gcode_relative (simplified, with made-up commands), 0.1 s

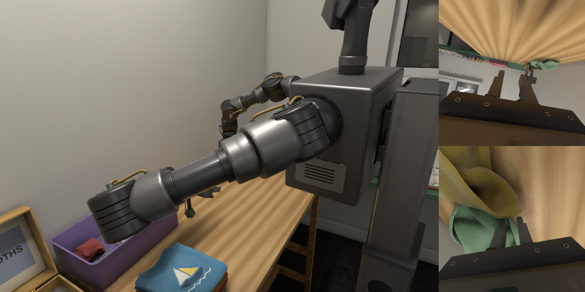R 640 -260 38, -1 0 -100, -100 -8 1, 23. L 443 107 140, 8 -88 -47, 100 9 0, 32. Base. Camera -161 784 662, 59 -71 -37, -78 -63 -4

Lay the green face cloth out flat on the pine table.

T1 G91 G1 X-0.4 Y0.0 Z-3.9
